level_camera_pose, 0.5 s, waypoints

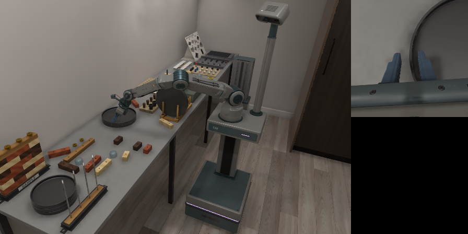R -387 912 1547, -53 85 3, 6 0 100, 28. Base. Camera 980, 2 50 87, 100 -3 0
R403728637447585503506500600028 B500500500

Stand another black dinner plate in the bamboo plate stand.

R403735637
